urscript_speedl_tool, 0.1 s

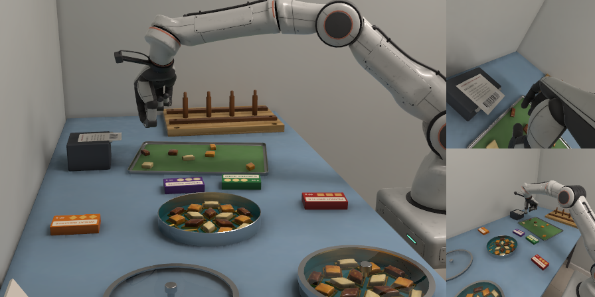R -209 424 1574, -4 100 -3, -31 1 95, 25, tips 24 34 154, 24 99 156, 9 62 105, -14 57 94, -30 55 85. Base. Camera 526, 0 30 96, 100 0 0

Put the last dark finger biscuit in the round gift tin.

speedl(in_tool([-0.015, 0.126, 0.158, 0.02, -0.08, -0.40]), a=5)
rq_move(208)
set_thumb([0.000, 0.000, 0.000])
set_index([0.000, 0.000, 0.000])
set_middle([0.000, 0.000, 0.000])
set_ring([0.000, 0.000, 0.000])
set_little([0.000, 0.000, 0.000])
set_base([0.000, 0.000, 0.00])
